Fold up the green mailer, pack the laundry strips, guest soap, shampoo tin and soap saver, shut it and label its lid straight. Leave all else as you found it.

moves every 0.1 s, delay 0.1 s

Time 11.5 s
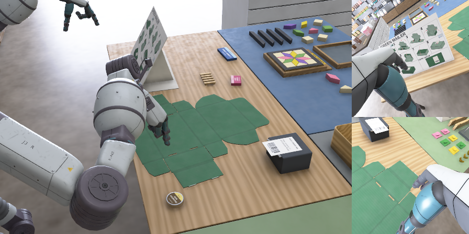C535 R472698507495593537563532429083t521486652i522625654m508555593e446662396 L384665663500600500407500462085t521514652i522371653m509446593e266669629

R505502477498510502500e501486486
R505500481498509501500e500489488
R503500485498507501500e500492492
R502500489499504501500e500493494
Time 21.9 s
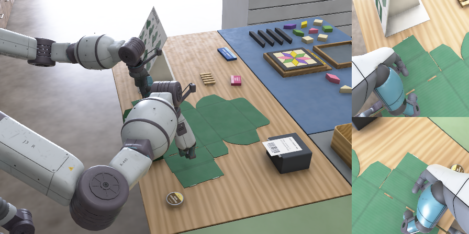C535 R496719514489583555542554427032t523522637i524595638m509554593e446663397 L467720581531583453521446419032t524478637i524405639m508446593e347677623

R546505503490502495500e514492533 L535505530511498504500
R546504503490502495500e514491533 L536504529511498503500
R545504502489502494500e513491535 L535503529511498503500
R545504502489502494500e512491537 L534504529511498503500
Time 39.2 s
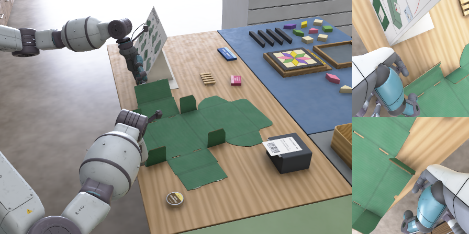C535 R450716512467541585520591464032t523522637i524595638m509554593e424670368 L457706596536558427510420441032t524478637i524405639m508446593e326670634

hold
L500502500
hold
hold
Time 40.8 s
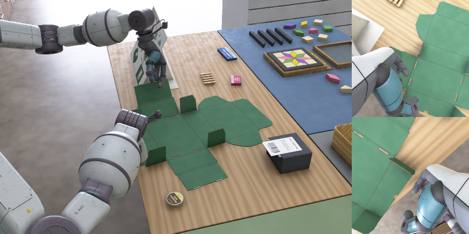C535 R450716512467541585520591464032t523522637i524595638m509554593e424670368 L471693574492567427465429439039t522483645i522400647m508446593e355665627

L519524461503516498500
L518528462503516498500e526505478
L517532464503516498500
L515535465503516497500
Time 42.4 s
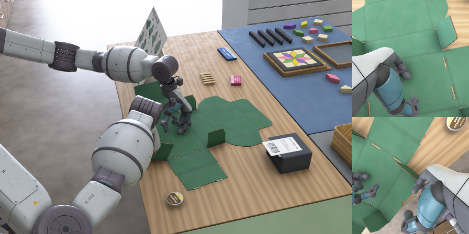C535 R462706516468541585519591463031t523522637i524593638m509554593e430669374 L487729544469579447431443455033t522483645i524414644m508446593e377674604

R536494515e515499520 Li496471502
R536499515 Li496469502
R533506515i499505501 Li496467502
R529511512 L496520498i496465501
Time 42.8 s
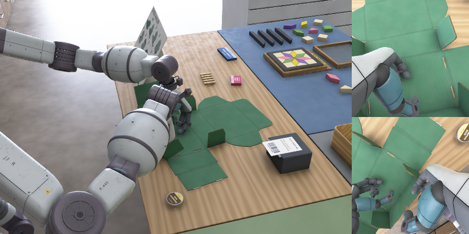C535 R475703521467542585520591463030t523522637i524591638m509554593e436667383 L487729543469579447431443455034t522483645i524412644m508446593e377674604

R518510508i499507501 L496501498i495463501
Ri499508501 L495479498i495462501
Ri499509501 L488465496i496466499
R500505501i499510500 L477461492e493489514
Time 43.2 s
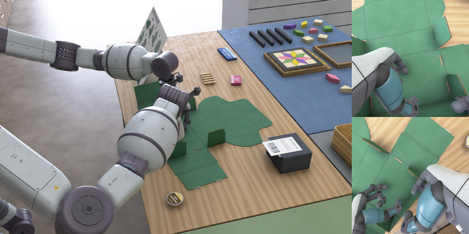C535 R481705524467543584521590462030t523522637i524590638m509554593e439668388 L483721541465577446433439456051t522483645i519376646m508446593e377673606

Ri499511500 L463477486i502514501e484498515
L459500485i503526502e477508512
Ri499508500 L475529491i503525501e481516503
L496544499t498500500e490516494
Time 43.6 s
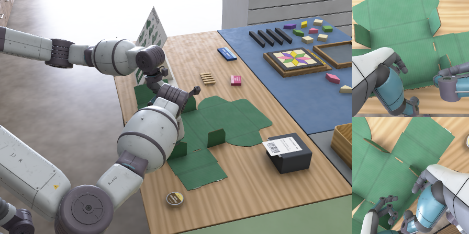C535 R481704524468543584522590463032t523522637i524595638m509554593e439668388 L470717536465576445434439457043t522483645i521393647m508446593e371674610

L508548503t499500500e498514490
R499505499i499507501 L512538505t502501500e501509490
R499496500 L506527503t501500500
R504487501503500502500i499504501 L501522499i497480503
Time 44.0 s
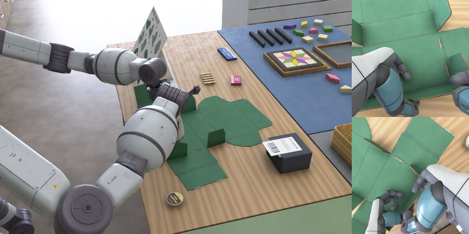C535 R480703524467543584522590463034t524522637i523599638m509554593e439668388 L473729538466577445433439456032t524485645i525419643m508446593e369678608

R524490505505500500500i500497500 Li496475504
R543499509508500499500i501494500 Li496470504
R551506511509501499500i501494500 Lt497494500i495466504
R553506511509501498500e506505518 Lt496493500i495463503
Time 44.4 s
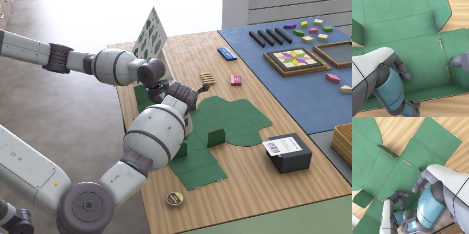C535 R490699526467535588522593471033t524522637i523597639m509554593e440668391 L473730538468578447433441455034t523487645i525419644m508446593e369678608

R552505511509501497500e507503520 Lt496493499i495460501
R552506511509502497500i500499499e507504522 Lt497493499i495457500
R553506511509502497500 Li495455499
R554506512509502497500 Lt498495499i495453498
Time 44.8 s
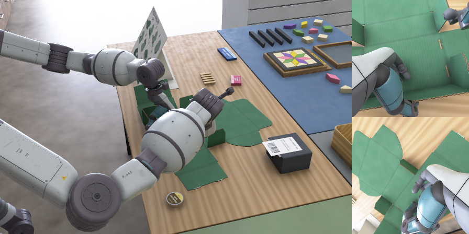C535 R511700531469524592525595483032t523522637i524594638m509554593e443670400 L473729537468579447433442454032t520483645i524415645m508446593e369678608

R554506513509502497500 Li495452497
R552508512509502497500 Li495452497
R547510513509503497500 Lt500497499i495452497
R540513516509503497500 Lt500496499
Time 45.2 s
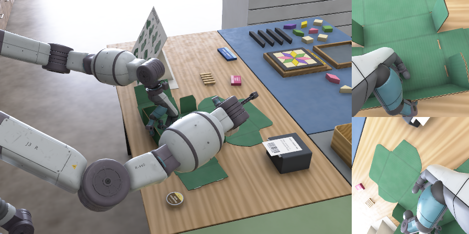C535 R531700536470512595529596497032t523522637i524594638m509554593e446671415 L473729537469579447432442455032t519481644i524412644m508446593e369678608

R526519520508502497500 Lt501497499
R514524524508502497500
R503531526509502498500 Lt502499500
R498532526509502498500e489518518
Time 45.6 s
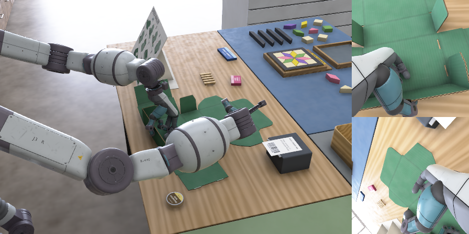C535 R539707544472501596533594509032t523522637i524594638m509554593e447674429 L473729537469579447432443455032t520481643i524412644m508446593e369678608

R499523518e492512509 Lt502500500
Re496505502 Lt502499499
R504504502500501500500 Lt502500499i495453498
R504506501
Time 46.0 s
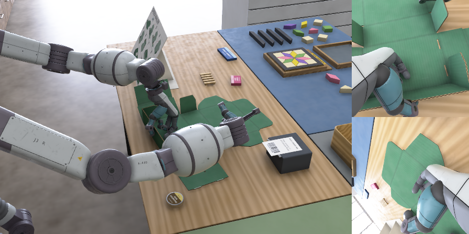C535 R537712550473495596535593515032t523522637i524594638m509554593e444679435 L473729537469579447431443455033t521482643i524412644m508446593e369678608

R503506501
R497504498500500500500 Lt501499499
R490502495500499498500
R485495493501496494500
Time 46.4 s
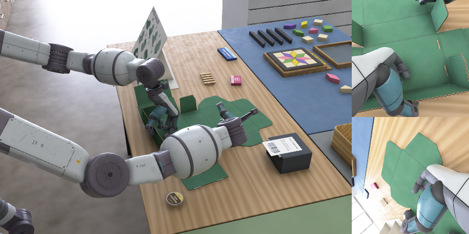C535 R534712549473495596536592515032t523522637i524594638m509554593e443680433 L473729537469579447431443455035t521484643i524412645m508446593e369678608

R483487494502494490500 Lt500499499
R479488494502495489500
R477490493502495489500e487509469
R476492492503496489500e485509469
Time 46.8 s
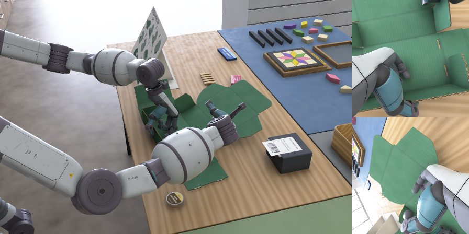C535 R525706545465498594549585520032t523522637i524594638m508555593e439684422 L473729537469579447431443455035t521484642i524412645m508446593e369678608

R475495492503497489500
R474499491504499489500 Lt499498500
R474501490505500490500
R473505490505500490500
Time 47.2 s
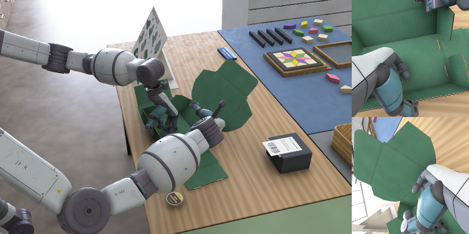C535 R512702541461501592564572526032t523522637i524594638m508555593e432688409 L473729537469579447431443455035t521484643i524412645m508446593e369678608

R473508489505500490500
R472512489506500491500 Lt500498499
R476514490505501493500
R500508500502501501500m500499500
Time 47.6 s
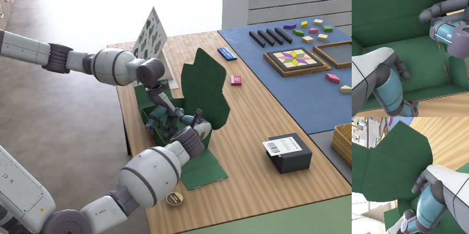C535 R499703535460502592575558531032t523522637i524594638m508554593e421694398 L473729537469579447431443455035t520484643i524412645m508446593e369678608

R526500510499500509500
R540498516496500514500
R541502517495500515500e533481528
R541505515495500515500m500501500e532480530
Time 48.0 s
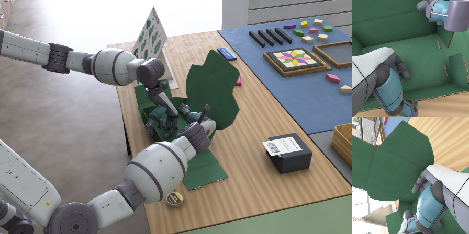C535 R507701539461501592568567528031t523522637i524594638m508553593e425692402 L473729537468579447431442455035t520483642i523411645m508446593e369678608

R541506511495500514500
R538505495m500501500
R532502476498500503500
R525502463498500502500
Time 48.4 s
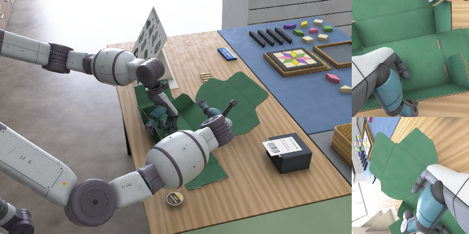C535 R522701539460500592557578525032t523522637i524594638m508554593e436685413 L473729537469579447431442455035t520483642i523411644m508446593e369678608

R519503460497498503500
R514507460496496504500
R511507463495496504500
R507506478496497503500
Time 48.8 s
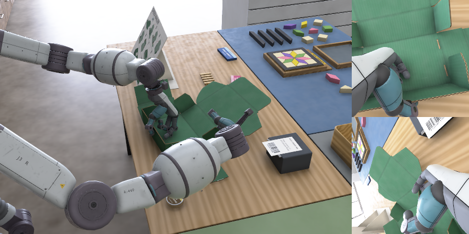C535 R528701521457502590553581523032t523522637i524594638m508554593e438680408 L473729537469579447431442455035t520483642i523411645m508446593e369678608

R506505493
hold
hold
Ri500501500 Lt501499500
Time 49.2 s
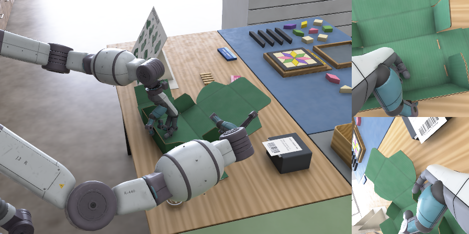C535 R528701517455504589552583522032t523522637i524594638m508554593e439678405 L473729537469579447431442455035t520483642i523411645m508446593e369678608

Rt501494505i499510503m500502506
Rt501476512i501526503m498515527
Rt500455508i503545499m497556546 Li496454498
Rt496445492i506548494m497588536
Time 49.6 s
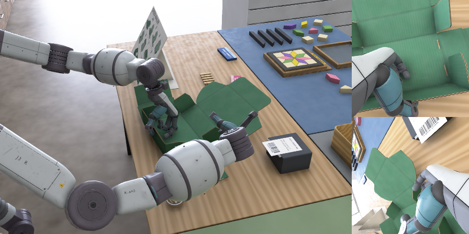C535 R528701517455504589552583522059t524507646i524612642m508561611e439678405 L473729537468579447431442455035t521484643i523411645m508446593e369678608

Rt496459484i506537489m499582512
Rt497477483i504521491
Rt500492491m501522493
Rm501512495
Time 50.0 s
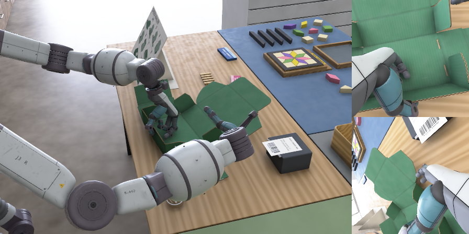C535 R528701517455504589552583522119t521456631i530659631m505653635e439678405 L473729537468579447431442456035t521484643i523411645m508446593e369678608

hold
R505506502t500503502i500497503m500498503
R506508502499500503500t500507506i500493507m500492508
R507511503499500504500t500510509i500490509m500489510 Lt500498500
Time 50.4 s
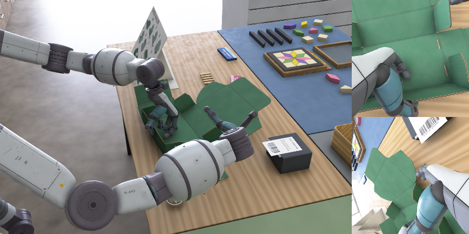C535 R528701517455504589551583522119t521458632i530657633m506656636e439678406 L473729537468579447431442456035t521484643i523411645m508446593e369678608

R507511504499500504500t500511509i500489509m500489509
R507512503498500504500t500511509i500489509m500489509 Lt500498499
R507510503498500504500t500509506i500490508m500495504
R507510503498500503500i500495504m500495504
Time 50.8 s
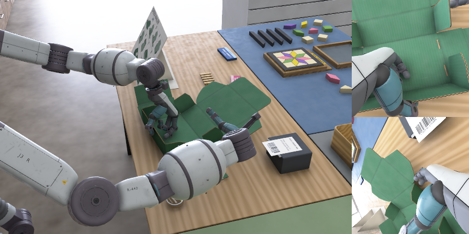C535 R529704518455503589547586520119t521470643i530645644m506644646e440678408 L473729537468579447431442456035t520484643i523411645m508446593e369678608

R507511503498500503500t500504502i500496503
R507511503498500504500t500499500i500497501m500498500
R507511503498500504500t500501500i500491503m500495501
R507511503499500504500t500496497i500499500m500499500
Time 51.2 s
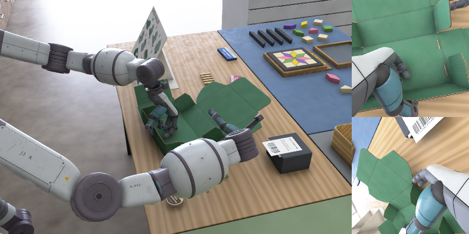C535 R530706519455503589543588518119t521475646i530639648m506641648e441677410 L473729537469579447431442455035t520483642i523411645m508446593e369678608

R507511504499500504500t501500500
R507511503498500504500t500504501i500502499m500501500
R507510503498500503500t500514505i500494502m500497501
R507511503498500503500t500501500i500501500m500501500
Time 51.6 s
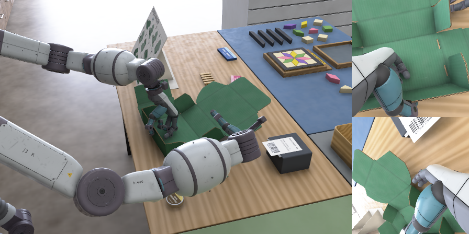C535 R531708520455503589538591517119t521479647i530637648m506639649e443676414 L473729537468579447431442455035t520483642i523411645m508446593e369678608

R506512504498500504500t500501500i500501500m500499500
R504510509t500494498i500505498m500502499e503497505
R499508520i500502499e501501506
R495506529500499499500e499504508
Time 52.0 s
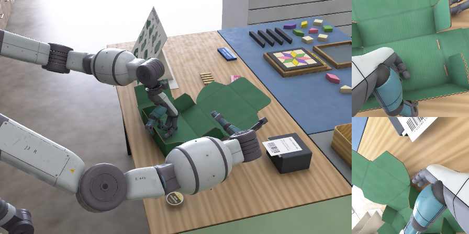C535 R531710522455503589535592515119t521478646i530639648m506639649e444675416 L473729537468579447431442455035t520483642i523411645m508446593e369678608

R493506533500499498500
R491505527501498495500
R487506513502496490500
R484507501502495487500
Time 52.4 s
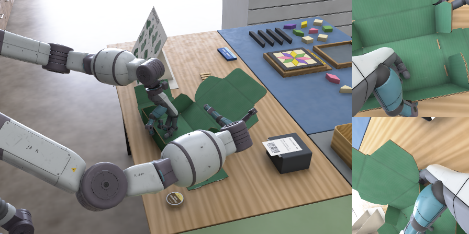C535 R525711533453505588541590517119t521476646i530640647m506640648e443677420 L473729537468579447431442455035t520483642i523411645m508446593e369678608

R483507497503494485500i501499501 Lt501498500
R484508497503495485500
R486508498503497485500
R486508499503499484500
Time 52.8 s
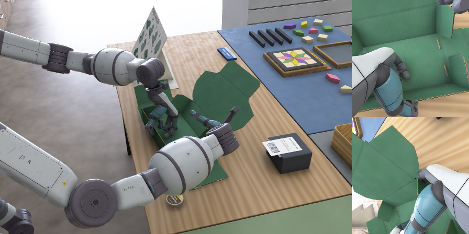C535 R516712531448513585559577524119t521476646i531641647m506640648e437683411 L473729537468579447431442455035t520483643i523411645m508446593e369678608

R486509499503499484500
R486509500503499485500i499498501
R487508500503500485500
R488509501502500485500i499497501e483508482
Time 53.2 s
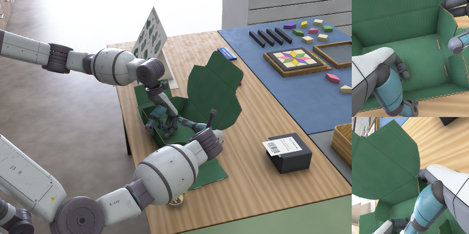C535 R508714530453524585578556528119t521476646i530641647m506640648e427689400 L473729537468579447431442455035t520483643i523411645m508446593e369678608

R489510501501499485500
R490511501501499485500
R490511501501501484500
R489511500502502484500i500496502 Lt500498500
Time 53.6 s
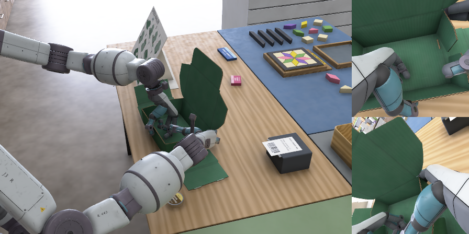C535 R503716529459532585588537528119t521476646i529641647m506640648e423691394 L473729537468579447431442455035t520483643i523411645m508446593e369678608

R489512498503503485500i501496502 Lt500498499
R493514499503503488500
R498520501502502494500
R500522501i500492504
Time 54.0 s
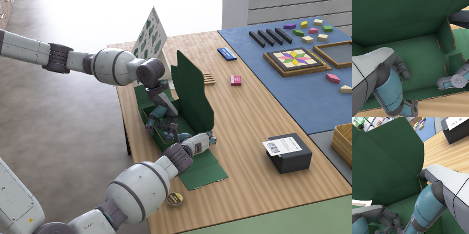C535 R500720527470535589595517526119t521476646i531644646m506640648e413697390 L473729537468579447431442455035t520483642i523411645m508446593e369678608

R500519501i499491504
Rt497500500i498491504 Lt500499500
Ri497491504
Rt495500500i496491504
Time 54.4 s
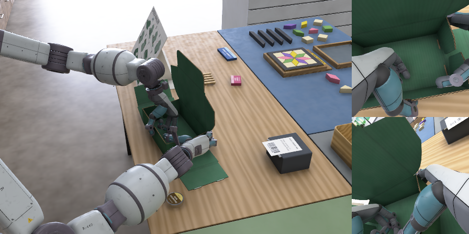C535 R500722527470537588595517526119t526476646i532642647m506640648e413696390 L473729537468579447432442455034t520482642i523411645m508446593e369678608

Rt494500500 L500517502
Rt493500500i496490504 L498501502
Rt492500500i496490504 L498483502t501500501
Rt491501500 L501466503t501501502
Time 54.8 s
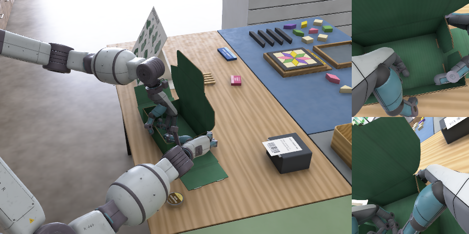C535 R501723527470537588595518525119t526475646i531639648m506640648e414696389 L472726536467577446433441456041t520482642i522396646m508446593e369678608

R495510503t490501499i497494502 L499457507i498479496
R495510502503500499500 L494454516t501501502i501516503e501478515
R495510501t491503499i498498500 L492464519i502530504
Rt492502500i499499500 L495483511i502529503
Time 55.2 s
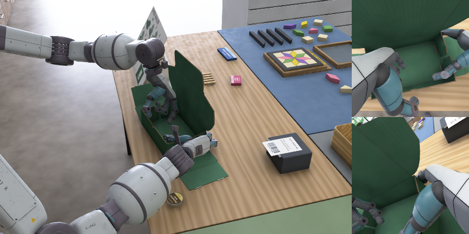C535 R501723528469537587595519525119t522475646i528635650m506640648e414696389 L470708541465576445434438457051t522483645i520377645m508446593e370671613

Ri500500499 L499499503t499500500i501517500
Rt493501500i501501499 Lt498500500
Ri501501500 Lt501500500
Ri501501500 Lt499500500i500501500
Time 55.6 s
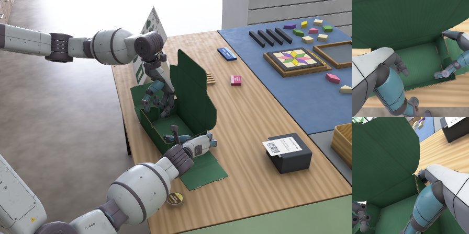C535 R500723528469537588595519525119t521476646i528637648m506640648e414696389 L470705543464575445435438457040t521483645i522400647m508446593e370669615

Rt494501500i501500500 Lt501500500
L500504501
Ri501499501
Ri501499501
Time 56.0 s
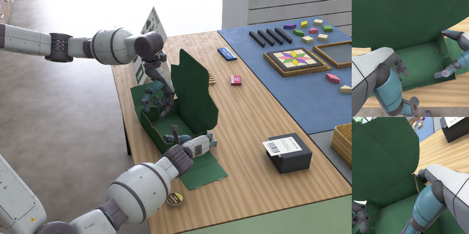C535 R500723528469537587595519525119t521476646i529639647m506640648e414696389 L469705543464575445435437457040t521483645i522400647m508446593e369669615

Ri501499501
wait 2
Lt501503501i500497502
Ri500497502 Lt501510505i499488506
Lt497521507i499480507
Rt492502500 Lt497523506i500477504
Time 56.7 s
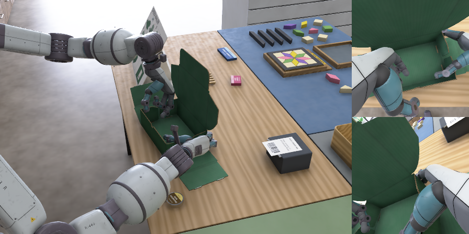C535 R500723528469538587595519525119t522476646i530641647m506640648e414696389 L469705543464575445435437457046t522487647i521396649m508446593e369669615

Lt500519501i501486501
Ri499496501 Lt502510499i501492499
Lt501505499
Ri499496501
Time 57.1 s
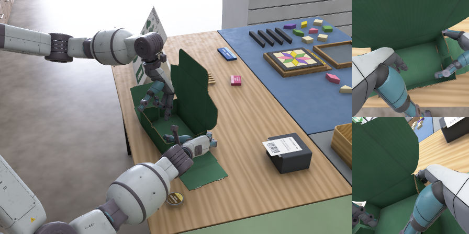C535 R501723527470538588595519525119t522475646i530640648m506640648e414696389 L469705543464575445435437457082t521511652i522373653m508446593e369669615

Rt492503500 Lt500501500
Rt491503500 L500501502500499500500t500494501i500501500
L496490511499494501500t500490501i500504501
Ri500498501 L491478523499489501500t500489501i500507502
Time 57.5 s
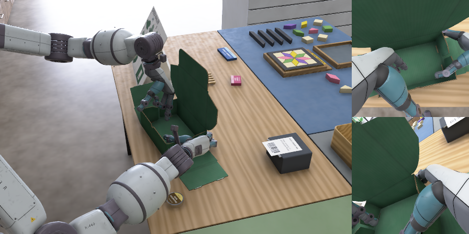C535 R500723528469538587595519525119t522476646i530639648m506640648e414696389 L469705543464575445435437457084t521513652i522371653m508446593e369669615

L489471530499486501500t500490500i500509501
Ri500499500 L488472530498485502500t500490500i500511501
L488473529498486502500t500489500i500511500
L488476530498486502500t500489500i500510500
